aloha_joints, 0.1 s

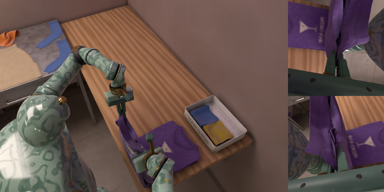R joints 141 57 -126 129 -53 50 125, 359 -108 1143, -2 69 -72, 100 -1 -4, 8. L joints 107 39 -77 116 150 -107 20, 370 89 1154, -11 -29 -95, -99 10 8, 5. Torso joints 341. Base. Camera 200 -493 1984, 28 58 -77, 88 -47 -3
[1.872, 0.685, -1.337, 2.028, 2.613, -1.872, 0.346, 0.05, 2.468, 1.003, -2.207, 2.260, -0.930, 0.864, 2.188, 0.08, 0.341, 0.000, 0.000, 0.000]

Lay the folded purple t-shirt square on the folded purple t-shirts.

[1.863, 0.686, -1.336, 2.040, 2.617, -1.869, 0.339, 0.03, 2.459, 1.022, -2.196, 2.294, -0.968, 0.851, 2.236, 0.08, 0.341, 0.000, 0.000, 0.000]
